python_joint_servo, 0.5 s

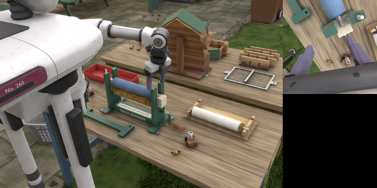R joints -46 111 86 119 76 91 34, 649 -83 1040, 6 16 -99, 95 -30 1, 67. Torso joints 679. Base. Camera -219 -622 1636, 69 49 -53, 55 -83 -6
arm.servo_j([-0.796, 1.934, 1.499, 2.077, 1.320, 1.594, 0.601])
arm.gripper.move(0.067)
torso.move(0.679)
base.move(0.000, 0.000, 0.000)

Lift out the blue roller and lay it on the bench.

arm.servo_j([-1.119, 1.805, 1.519, 1.983, 1.347, 1.532, 0.777])
